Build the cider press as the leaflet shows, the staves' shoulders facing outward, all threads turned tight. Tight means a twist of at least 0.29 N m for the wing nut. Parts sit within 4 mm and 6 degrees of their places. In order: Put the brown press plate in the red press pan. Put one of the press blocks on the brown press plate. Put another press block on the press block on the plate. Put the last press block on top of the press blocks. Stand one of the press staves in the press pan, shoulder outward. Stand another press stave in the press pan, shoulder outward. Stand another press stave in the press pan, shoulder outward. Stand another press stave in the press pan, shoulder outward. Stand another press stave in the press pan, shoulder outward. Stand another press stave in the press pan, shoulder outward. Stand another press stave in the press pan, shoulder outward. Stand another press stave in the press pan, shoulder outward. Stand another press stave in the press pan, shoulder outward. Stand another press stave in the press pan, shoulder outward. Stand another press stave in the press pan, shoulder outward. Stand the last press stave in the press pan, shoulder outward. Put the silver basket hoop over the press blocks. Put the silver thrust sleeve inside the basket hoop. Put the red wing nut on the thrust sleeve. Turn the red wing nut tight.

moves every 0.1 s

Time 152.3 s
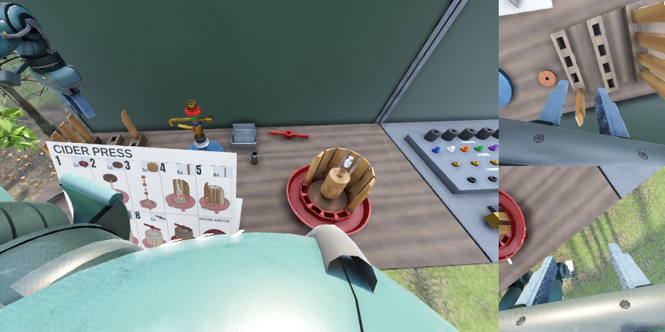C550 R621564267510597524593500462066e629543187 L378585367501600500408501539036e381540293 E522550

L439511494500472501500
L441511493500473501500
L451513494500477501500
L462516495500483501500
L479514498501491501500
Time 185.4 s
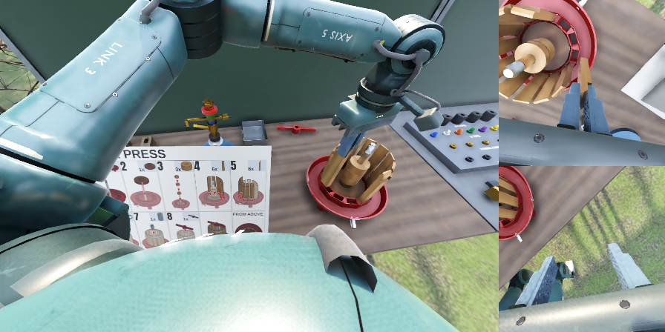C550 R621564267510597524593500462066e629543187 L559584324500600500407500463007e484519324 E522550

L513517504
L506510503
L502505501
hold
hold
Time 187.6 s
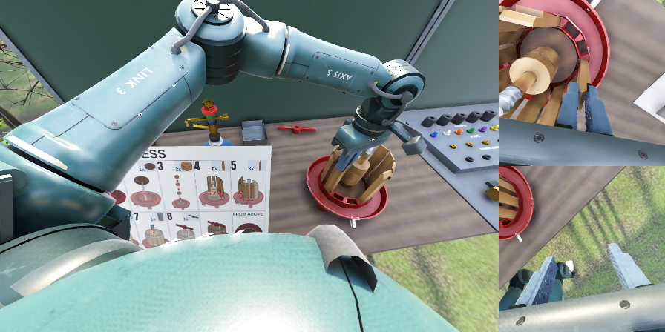C550 R621564267510597524593500462066e629543187 L563597325500600500407500463015e489526323 E522550

hold
hold
hold
hold
hold
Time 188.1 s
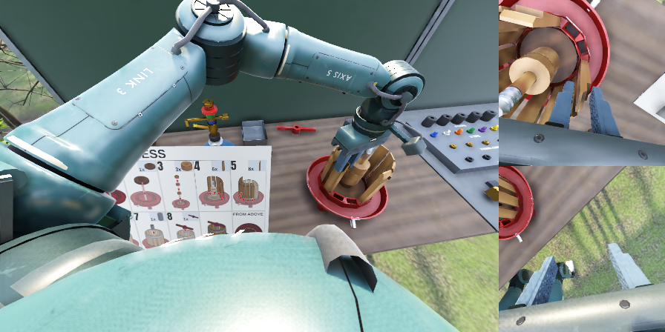C550 R621564267510597524593500462066e629543187 L563597325500600500407500463022e489526323 E522550

hold
hold
L500495500
L500488500
L498479500500501500500
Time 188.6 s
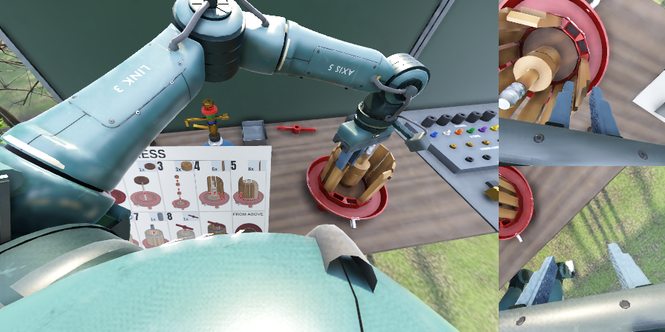C550 R621564267510597524593500462066e629543187 L563593325500600500407500463022e489525323 E522550

L495474502500503500514
L484475507500511500500
L472480512500520501500
L460486517500529500500
L451491520500535500500
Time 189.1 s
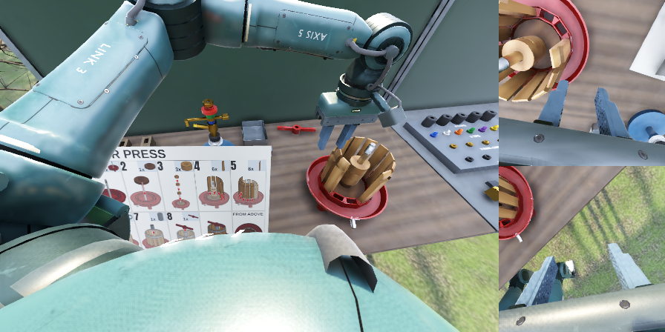C550 R621564267510597524593500462066e629543187 L549582331501600500400501498036e476519327 E522550

L447493521500537501500
L447493522500538501500
L448493522500538501500
L448493522500538501500
L447493521500538501500
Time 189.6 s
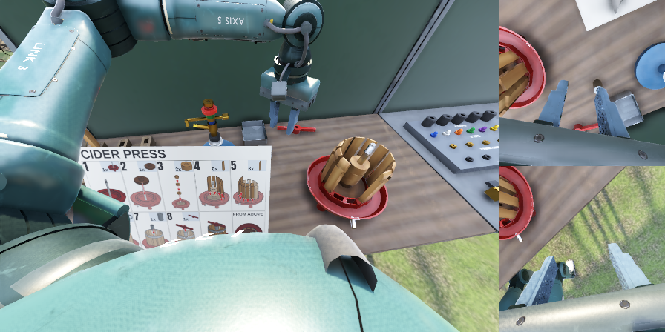C550 R621564267510597524593500462066e629543187 L520578343501600500423500564036e448520332 E522550

L447493521500538501500e452503495
L447493522500539501500e454503492
L448493521499538501500
L447493522500538501500
L448493521500538501500
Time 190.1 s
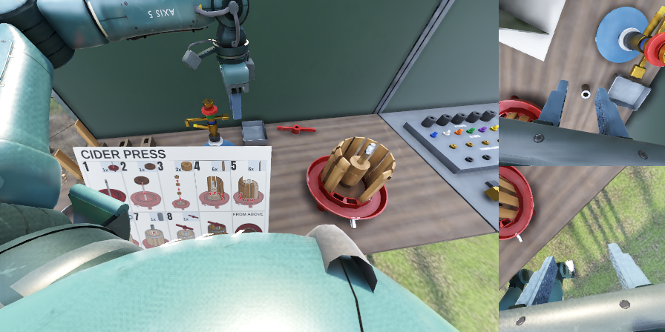C550 R621564267510597524593500462066e629543187 L491575355500600500484500599036e423524328 E522550

L448493521500538501500
L448494522500538501500
L448497522500538501500
L448501522499538501500
L448509521499538501500e479506486
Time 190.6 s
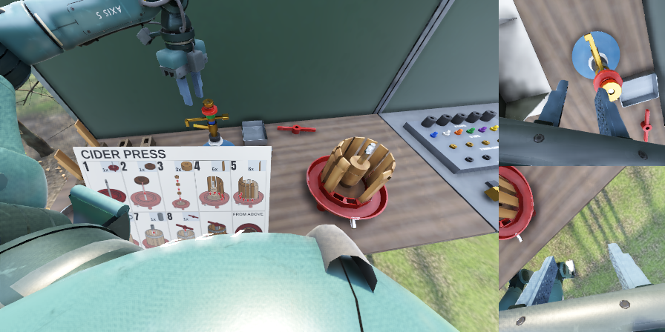C550 R621564267510597524593500462066e629543187 L462573367500600499553500585036e406529320 E522550

L449516520500538501500
L450521520500537500500
L450525521500537500500
L451526520500536501500
L455524518500533501500
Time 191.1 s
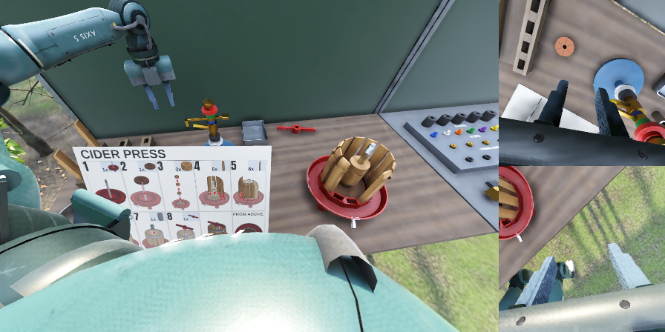C550 R621564267510597524593500462066e629543187 L435586379500600499595500532036e397535314 E522550

L466518514500525501500
L478511509500517500500
L490505504500509500500
hold
hold
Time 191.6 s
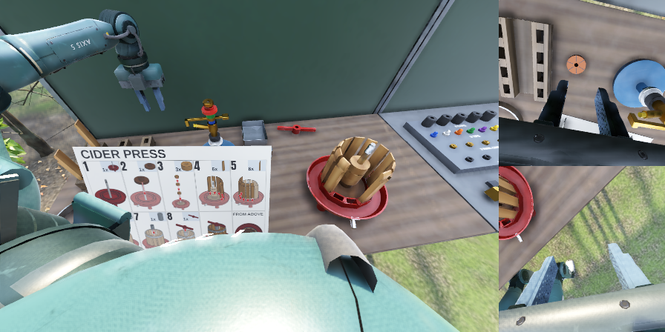C550 R621564267510597524593500462066e629543187 L427590382500600499599500511036e396537313 E522550

hold
hold
hold
L501500500
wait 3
B500501501
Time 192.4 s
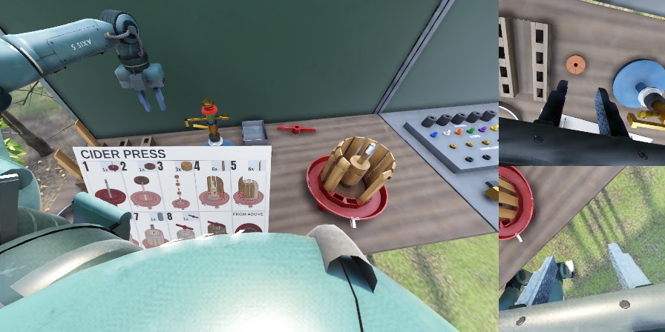C550 R621564267510597524593500462066e629543187 L427590382500600500599500511036e396537313 E522550

B497505502
B494512504
L499500500 B491519506
B489524507
B487528508
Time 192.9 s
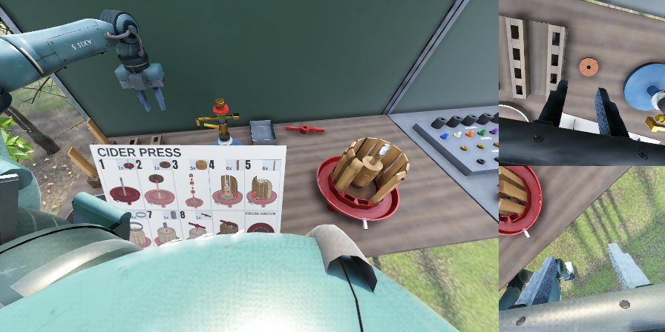C550 R621564267510597524593500462066e629543187 L427590382500600500599500511036e396537313 E522550

B485531510
B484533511
B484534511
B484533511
B484532510
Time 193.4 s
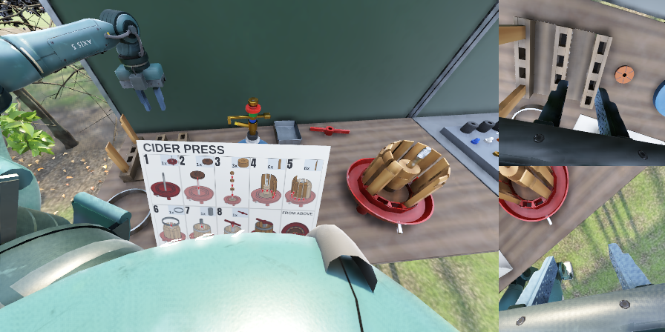C550 R621564267510597524593500462066e629543187 L427590382500600500599500511036e396537313 E522550

B486530509
B488526508
B490521507
B493515505
B496509503
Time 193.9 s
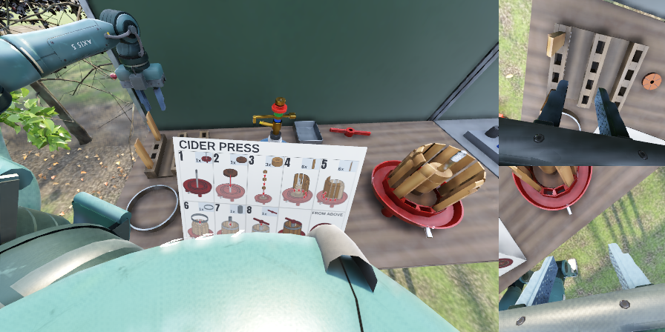C550 R621564267510597524593500462066e629543187 L427590382500600500599500511036e397537314 E522550

hold
hold
hold
hold
hold
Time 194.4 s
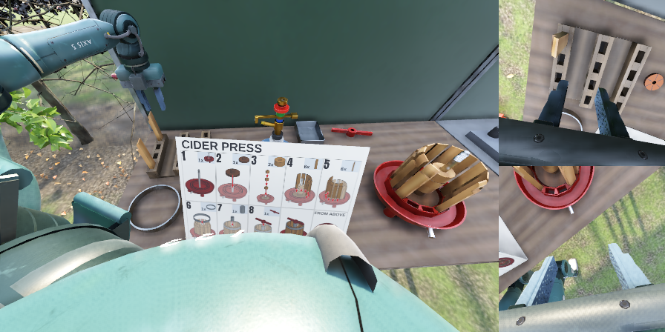C550 R621564267510597524593500462066e629543187 L427590382500600500599500511036e396537314 E522550

L494500503
L488500508
L480501513
L474502516
L476506515
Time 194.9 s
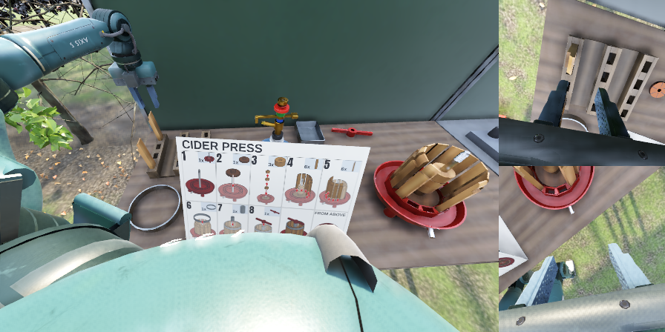C550 R621564267510597524593500462066e629543187 L419590388500600499599500511036e398537315 E522550

L484510510
L492511505
L497509502
hold
hold
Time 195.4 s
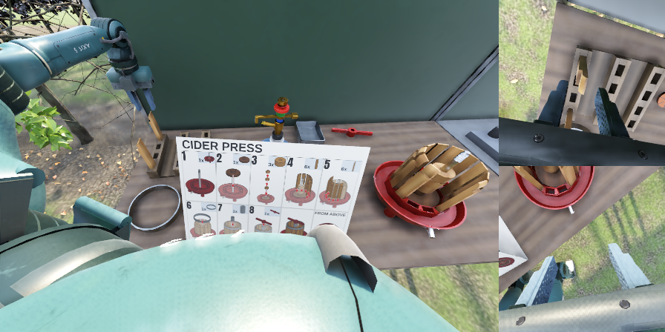C550 R621564267510597524593500462066e629543187 L414595390500600500599500511036e400538317 E522550

hold
L501506500
L501512500
L501518500
L501520500500500500484
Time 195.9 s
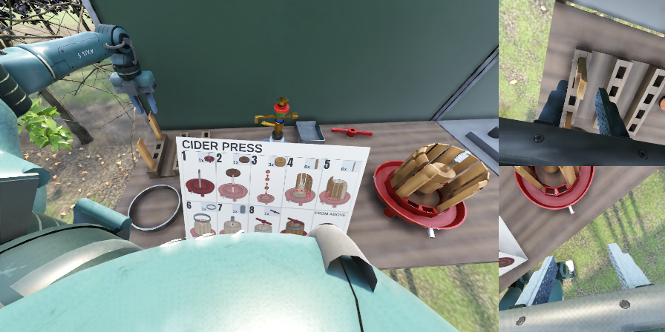C550 R621564267510597524593500462066e629543187 L415600391500600500599500511036e400540317 E522550

L500516500
L500511500500500500465
L500506500
hold
hold
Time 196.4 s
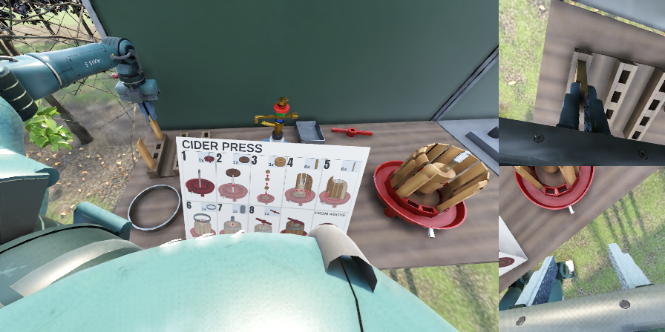C550 R621564267510597524593500462066e629543187 L415605391500600500599500511007e400542317 E522550

L499499500
L499494500
L500488500
L501478500
L501469499
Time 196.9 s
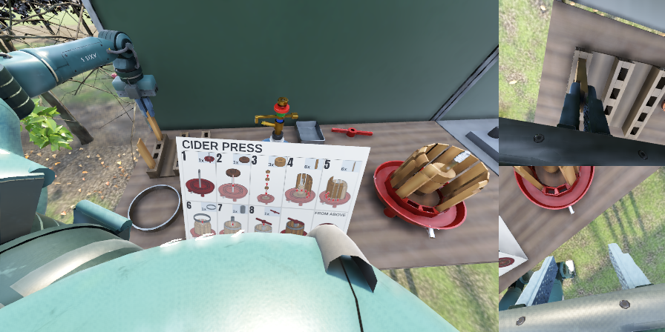C550 R621564267510597524593500462066e629543187 L415600391500600500599500511007e400540317 E522550

L506465495500499500500
L514464490500497500500
L526466483500495500500
L537467475500493500500e493489492
L543468470500492500500e495489494
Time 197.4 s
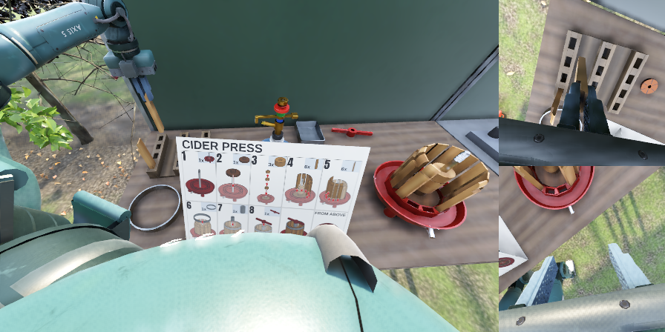C550 R621564267510597524593500462066e629543187 L423582385500600500599500516007e397535314 E522550

L546468468500492499500e498492497
L547469467500492499500e501490499
L547469467499492499500
L547469468499492499500
L547469468500491499500
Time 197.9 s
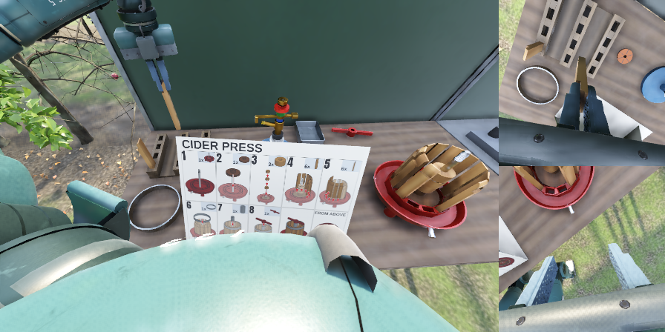C550 R621564267510597524593500462066e629543187 L450563365500600500595500533007e398529314 E522550

L547468467500491499500
L547468467499492499500
L547468468499492500500e525476512
L547469468500492500500e527467507
L547471467500492499500e529466505
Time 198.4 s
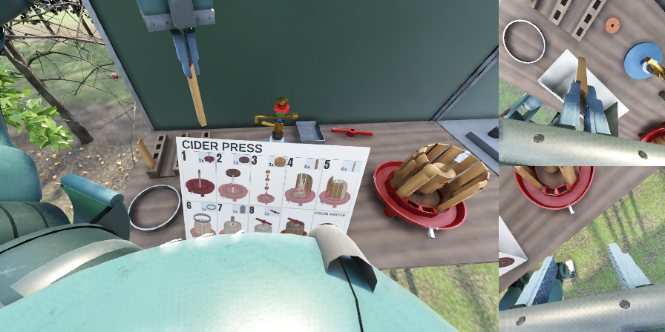C550 R621564267510597524593500462066e629543187 L475546347499600501588500547007e410517319 E522550

L549474466500491499500e532470505
L550481466499491499500e536475506
L551488465499491499500e538477505
L552494463500490499500e541478503
L553498463500490499500e544480501
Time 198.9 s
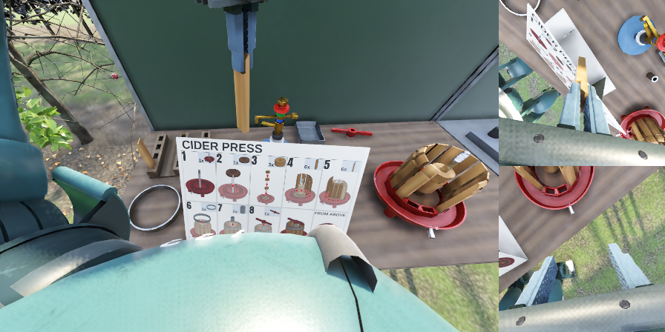C550 R621564267510597524593500462066e629543187 L502537327500600500579500562007e430502321 E522550

L553501463500491499500e547482498
L553503464500491499500e548483496
L553508463500491499500e550486493
L551512464500491499500e549490491
L550516465499491499500e550494489
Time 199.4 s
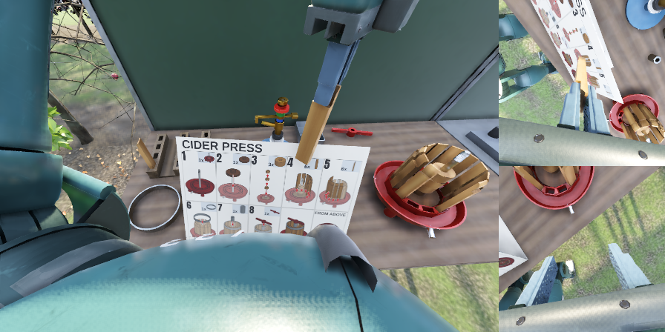C550 R621564267510597524593500462066e629543187 L531540306500600501566500575007e457493318 E522550

L551518465499491499500e552498487
L551519465500491499500e554504486
L551519465500491499500
L549518466500491499500
L545516469500492499500
